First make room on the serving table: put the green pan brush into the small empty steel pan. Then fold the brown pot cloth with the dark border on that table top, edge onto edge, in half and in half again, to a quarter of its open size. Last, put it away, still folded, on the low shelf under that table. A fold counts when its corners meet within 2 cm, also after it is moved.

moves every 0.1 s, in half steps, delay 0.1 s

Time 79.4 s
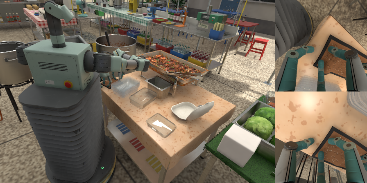C534 R466681566500600500431500428044t500470646i526515646m474515647e515620516 L439682539500600500471500596044t500530646i526485646m474485646e370614549

Rm499500499
Lm499500501
hold
R497502498t500505500i496497500m503498500 L498502499t500495500i496503500m503502500
L500502500m504502500
R496502495t500505500 Lm504503500
R495502494t500505500i496498500m503498500 L502504501t500496500i496502500m504502500
Rt500505500m503498500 Lt500496500i496502500m504503500
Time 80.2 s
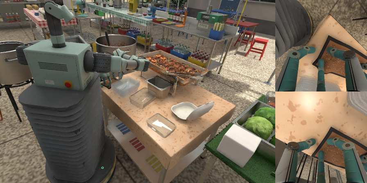C534 R466682566500600500431500428036t500475646i523513646m476514646e515620516 L439682539500600500472500596036t500526646i523487646m477487646e371614549

R495502494t500505500i496499501m503499501 L500502503t500496500i496502500
R495500494t500505500i497499501m503499501 L500502503t500496500i496502500m503503500
R495500494t500505500i497499501m503499501 L502504501i496502500m503502500
R495502494t500505500i496498500m504498500 L502504501t500497501i496502500m503502501
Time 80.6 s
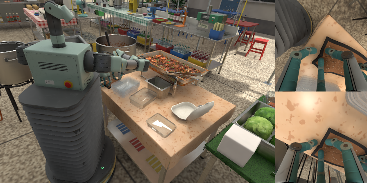C534 R465682566500600500431500428027t500481646i519510646m479511646e515620516 L440682539500600500472500596026t500520646i518489646m482489646e371614549

R495502494t500505500i496498500m505498500 L502502501t500497501i496502500m503502501
R495502494t500505500i496498500m505498500 L502502501t500497501i496503500m503502501
R495502494t500505500i496499500m504498500 L502504501t500496500i496503500m503503500
R495504494t500505500i496499500m504498500 L502504501t500496500i496503500m504503500
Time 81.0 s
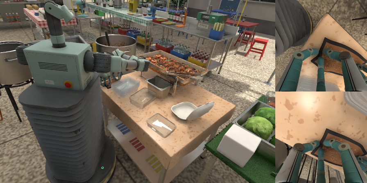C534 R465682565500600500431500428016t500487647i515508646m484509646e515620516 L441682540500600500472500596017t500516646i514492647m486491646e372614549

R495504494t500505500i496499500m504498500 L500504503t500496500i495502500m503503500
Rt500505500i497499501m504499501 Lt500497501i495502500m503503501
Rt500506500i497499501m504499501 L500504500t500497501i495503500m503503501
Rt500506499i496498500m504498500 Lt500496500i494503499m504504500
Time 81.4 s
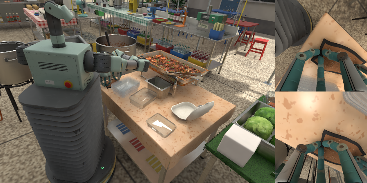C534 R464682564500600501431500428007t500491647i511506646m488506646e515620516 L441682541500600500472500596008t500511646i511494647m490492647e372614549

R498504496t500507499i495498500m505497500 Lt500495500i493504499m500502500
Rt500503498i495497499m502499499 Lt500500499i492504498m500502499
Rt500507497i494497497m506497497 Lt500491495i486508492m511508493
Rt500516491i484491490m517490490 Lt500483490i477513483m522514485
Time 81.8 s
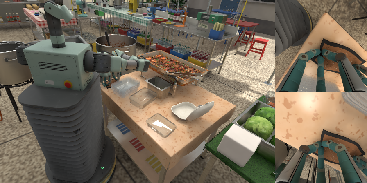C534 R464681564500600501431500428004t500493649i509505648m489506648e515620516 L441681541500600500472500596006t500510648i509495649m490493648e372614549

Rt500523486i476487482m526485482 Lt500477486i472517475m529518478
Rt500524484i474485479m529483478 Li472517476m527517479
L497504498t500478487
hold
Rm528484479
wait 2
R500496497500502500500 L496494499502504501500
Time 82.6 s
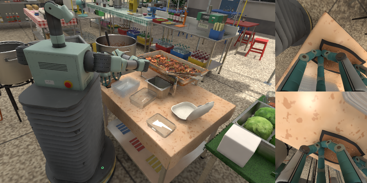C534 R464681564499600501431500428000t500496647i508502646m490506647e515620516 L441682541500600500472500596001t500509646i506496648m492494646e372614549

R500486497502506501500 L492484501502506501500
R500470497505508504500 L489470504502510501500
R498456499507510508500i474487480 L486458505502510501500
R497446498510512510500 L485448506502512501500
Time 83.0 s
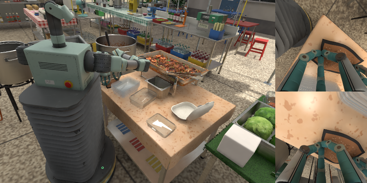C534 R464679564498600502428500430000t500496647i508502646m490506647e516620515 L440679542499600501475499597001t500509646i506496647m492494646e372612550

R497444498510512510500 L485444506503512502500
R498448499511512508500 L486448509503512502500
R498456499508510506500 L487456508500510503500
R498472499 L492472504
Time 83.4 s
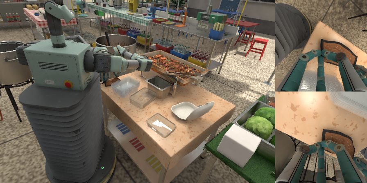C534 R464670564493599509424500435000t500496647i508502646m490506647e519617513 L438670543498600502482497598001t500509646i506496647m492494646e370605551

hold
R498494499502500501500
R498496499
hold
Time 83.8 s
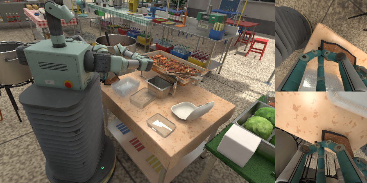C534 R464668565492599510422500437000t500496647i508502646m490506647e520616512 L438668544498600502484498599001t500509646i506496647m492494646e370602552

hold
L497498498
hold
hold
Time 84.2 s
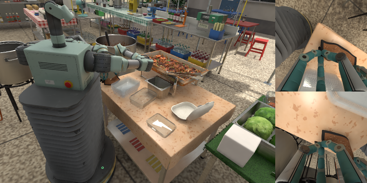C534 R464668565492599510423500437000t500496647i508502646m490506647e521617512 L438668543498600502484498599001t500509646i506496647m492494646e370602552

hold
hold
R491490506503502502500 L489490504503500500500
R483482515508502506500 L480482513
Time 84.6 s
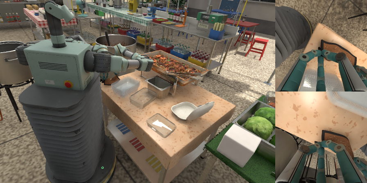C534 R464668565492599510423500437000t500496647i508502646m490506647e521617512 L437668543498600502484498599001t500509646i506496647m492494646e370602552

R473474525513500510500 L469474521503500502500
R467472530516500512500 L461472528503500502500
R461476538516500515500 L455476536503500502500
R457486543516500515500 L450484542503500502500
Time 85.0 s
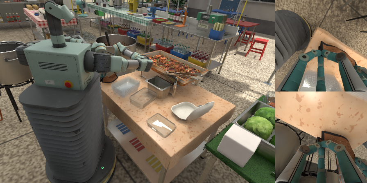C534 R459664569486597518422500437000t500496647i508502646m490506647e520617513 L432664548497600504484496599001t500509646i506496647m492494646e366599553

R454494548518500513500 L448492546503500502500
R452498549516500512500 L446498547503500502500
R452502549516500512500 L446504547503500502500
R455508549514500511500 L449508547503500502500
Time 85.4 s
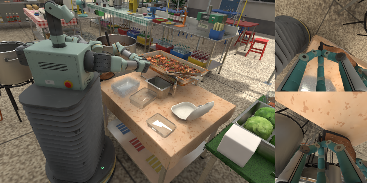C534 R452663578478594526422500437000t500496647i508502646m490506647e516621515 L424663556495600505484494599001t500509646i506496647m492494646e358596554

R459514547511500508500 L454514543503500502500
R466520542508500506500 L461520538
R473520532 L467520530
R481518525505500504500 L475518523
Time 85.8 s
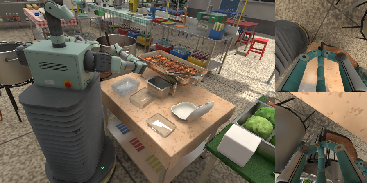C534 R445666586473591532422499437000t500496647i508502646m490506647e510625518 L416666563494600507484493598001t500509646i506496647m492494646e351596555

R488510516 L483510512
hold
hold
hold
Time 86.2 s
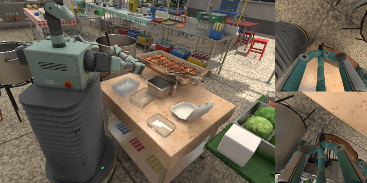C534 R443668589472590533422499437000t500496647i508502646m490506647e507627519 L414668566494600507484492598001t500509646i506496647m492494646e348598555

hold
hold
hold
hold
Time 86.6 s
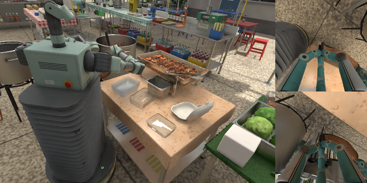C534 R443668589472590533422499437000t500496647i508502646m490506647e507627519 L414668566494600507484492598001t500509646i506496647m492494646e348598555

hold
R500498497 L498500499
R500510497 L500512497
R501526496 L501526496
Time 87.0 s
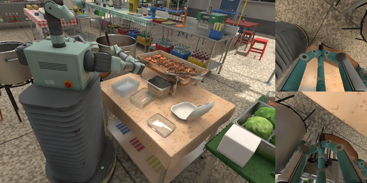C534 R443669589472590533422499437000t500496647i508502646m490506647e507627519 L414669566494600507484492598001t500509646i506496647m492494646e348598555

R504540491502500501500 L504540491
R509546484 L509546484
R522536471501500498500 L520538470
R532522459500500497500 L533522457
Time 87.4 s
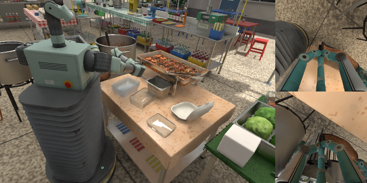C534 R444676588472590534422499437000t500496647i508502646m490506647e507631517 L415676564494600507484492598001t500509646i506496647m492494646e349602554

R539508449498500496500 L540508447
R542502444495500496500 L542502444
R542500444490500493500 L542500444498500499500
R543500447487500490500 L541500446
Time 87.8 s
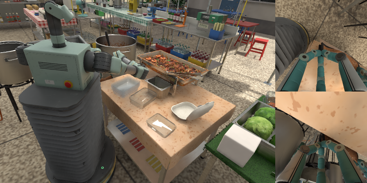C534 R451678579474591532422500437000t500496647i508502646m490506647e514632510 L422678556494600507484492598001t500509646i506496647m492494646e355605554

R540500447482500487500 L541502446495500496500
R540500447479500484500 L540502445
R536502452479500484500 L536504449495502496500
R532502459482500484500 L531502456
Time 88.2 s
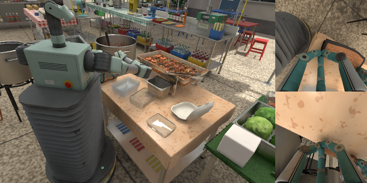C534 R459679570481595523422500437000t500496647i508502646m490506647e519629507 L429679547495600505484495599001t500509646i506496647m492494646e362607553

R524500468487500488500 L524502468498500496500
R518500476489500492500 L517500475
R508498486494500495500 L509500484
L503500492498500499500
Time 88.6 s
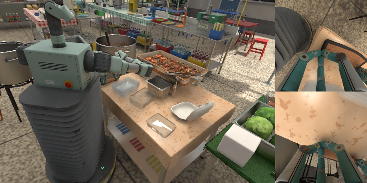C534 R463679565487598515422500437000t500496647i508502646m491506647e521625507 L434679541497600504484496599001t500509646i506496647m492494646e367609551

hold
L498498499
hold
hold
R497492498501488498500
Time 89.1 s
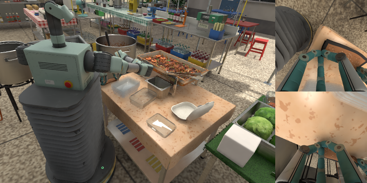C534 R463679564488598514422500437000t500496647i508502646m491506647e521625507 L434679541497600503484497599001t500509646i506496647m492494646e367610551

R497484498504476498500
R495476496510466497500
R492472497512460497500
R489470494512456497500
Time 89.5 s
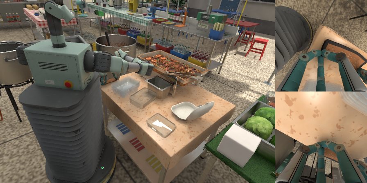C534 R463677564487598516432503427000t500496647i508502646m490506647e522623507 L434679541497600503484497599001t500509646i506496647m492494646e367610551

R489470494512454497500
R488472493515454497500
R487472490517454498500
R486474489517454498500
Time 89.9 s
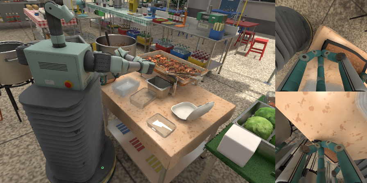C534 R461672564484597520454511412000t500496647i508503646m490506647e524620507 L434679541497600503484497599001t500509646i506496647m492494646e367610551

R484474488517456498500
R482474487518456496500
R482476487520456497500
R482478484521456496500
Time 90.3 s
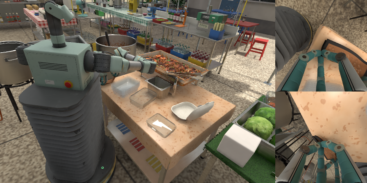C534 R459668562480595525479521404000t500496647i508503646m490505647e526618505 L434679541497600503484497599001t500509646i506496647m492494646e367610551

R482480484520458497500
R487484488514472498500
hold
hold
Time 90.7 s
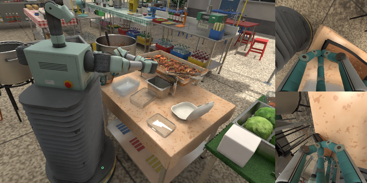C534 R456665560475592530501531405000t500496647i507503646m490505647e528616503 L434679541497600503484497599001t500509646i506496647m492494646e367610551

hold
L498498496i474516478
L498498493t500486491i482512484m519512486
L499496492t500499497i498502494m504504495
R497498498501498498500 L498494489t500509500i509496499m493497500
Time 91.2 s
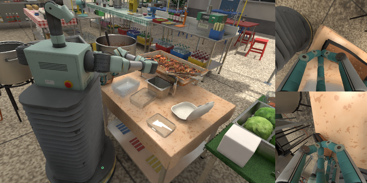C534 R456665560475592530501531405000t500496647i507503646m490505647e528616503 L434679540497600503484497599001t500509646i506496647m492494646e367610551

R495496496504492498500 L498488489t500510501i511495500m491496501
R490492493507486498500 L498482489t500510502i512494502m490496502
R488488489511478496500 L494472488t500505501i506497501m494498501
R485488486514472495500 L487462488t500501500m498499500
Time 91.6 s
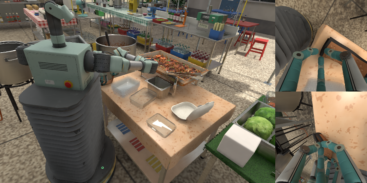C534 R455665559474592531506534406000t500496647i507503646m490505647e528616502 L434678539497600503484497599022t500519647i516491646m483490647e368609551

R482488484518466493500 L475452483500502500500m501500500
R479486481519462492500m528485479 L462446481500506500500i499500500
R477486480520458490500 L444444475500512500500t500499500
R477488480520458487500 L428444473500516500500
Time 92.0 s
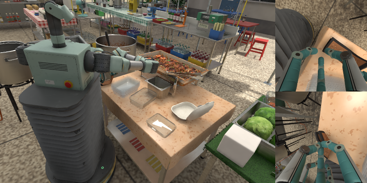C534 R452663557471589535527542413000t500496647i507503646m490505647e529615501 L430670536498600503486497599023t500520647i517490646m483490647e365604553

R477492480518458486500 L417444470500518500500
R477494477518458486500 L409444471500520500500e421466508
R477496477517458485500 L403450482499520502500
R477496477517458485500 L398456495499520502500
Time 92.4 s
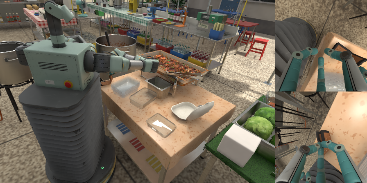C534 R449662554469588537550548428000t500496647i507503646m490504647e530614502 L415660531498600504497496600022t500519647i516490646m484490647e353598555

R477498477517458485500 L396464511497518500500
R477500477515460484500 L395470523497518500500
R477502477515460484500 L394474530497516500500
R477504477513458482500 L395476533500516500500
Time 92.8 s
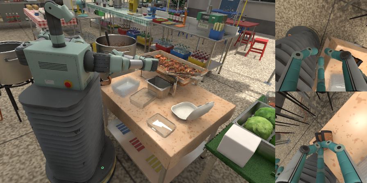C534 R445662550468587538571548448000t500496647i507503646m490504647e529612503 L398655534499600503508497600022t500519647i516490646m484490647e335592554

R479504479513458482500 L393476532498516499500
R479508479513458482500 L395476533498516499500
R480510480513458482500 L395476533497516500500
R483510479512458481500 L395476533499516502500
